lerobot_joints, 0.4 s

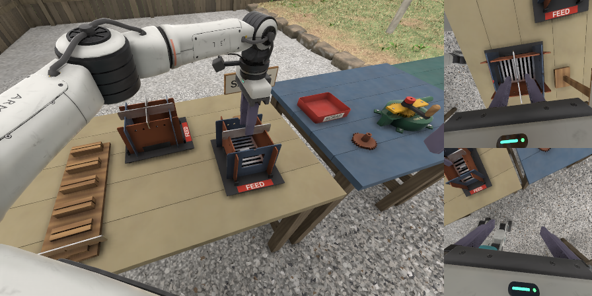R joints -22 134 41 104 -49 90 -142, 394 -286 1169, 0 0 -100, 0 -100 0, 128. L joints 94 6 -96 49 -83 88 -18, 592 61 967, 0 0 -100, 88 48 0, 40. Torso joints 386. Head 15 48. Camera 146 20 1353, 65 17 -74, 26 -97 0
{"right_j1.pos": -21.6, "right_j2.pos": 133.7, "right_j3.pos": 40.9, "right_j4.pos": 103.5, "right_j5.pos": -48.5, "right_j6.pos": 90.4, "right_j7.pos": -142.4, "right_grip.pos": 100, "left_j1.pos": 94.3, "left_j2.pos": 5.9, "left_j3.pos": -96.3, "left_j4.pos": 49.3, "left_j5.pos": -82.7, "left_j6.pos": 88.2, "left_j7.pos": -18.0, "left_grip.pos": 31, "t1.pos": 386.1, "pan.pos": 15.0, "tilt.pos": 47.9}

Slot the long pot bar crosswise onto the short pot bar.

{"right_j1.pos": -21.6, "right_j2.pos": 133.6, "right_j3.pos": 40.8, "right_j4.pos": 103.6, "right_j5.pos": -48.6, "right_j6.pos": 90.3, "right_j7.pos": -142.4, "right_grip.pos": 100, "left_j1.pos": 98.5, "left_j2.pos": 22.0, "left_j3.pos": -96.6, "left_j4.pos": 72.9, "left_j5.pos": -81.0, "left_j6.pos": 87.8, "left_j7.pos": -10.1, "left_grip.pos": 31, "t1.pos": 386.8, "pan.pos": 15.0, "tilt.pos": 47.9}
